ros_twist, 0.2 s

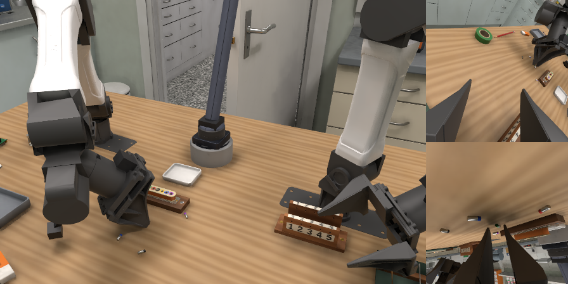R 268 0 15, -59 43 -69, -59 -81 0, 21. L 246 328 109, 54 -71 -45, -65 -69 32, 75. Camera 640 344 457, -77 -41 -50, -47 88 0

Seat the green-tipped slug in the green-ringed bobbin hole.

right_twist: {linear: {x: 0.001, y: 0.000, z: -0.012}, angular: {x: -0.02, y: 0.01, z: 0.00}}
right_gripper: {position: 0.021}
left_twist: {linear: {x: 0.000, y: 0.000, z: 0.000}, angular: {x: 0.00, y: 0.00, z: 0.00}}
left_gripper: {position: 0.075}
